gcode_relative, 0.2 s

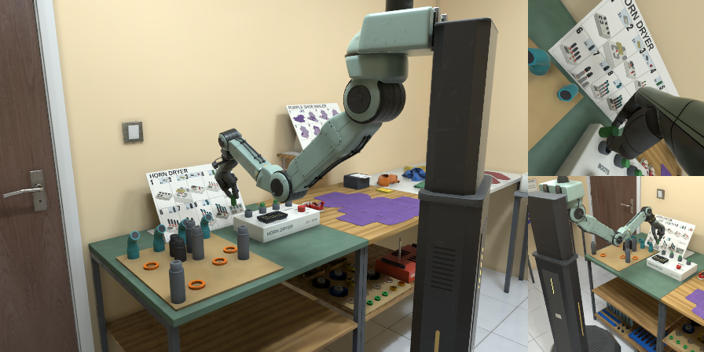R 739 -276 176, -26 -27 -93, 93 -32 -17, 6, tips 19 39 148, 21 74 150, 8 54 76, -13 52 67. Base. Camera -232 968 584, 54 -82 -21, -84 -55 -2

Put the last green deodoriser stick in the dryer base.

G91 G1 X-16.1 Y-38.0 Z-7.2 A0.0 B0.0 C0.0 S0.0
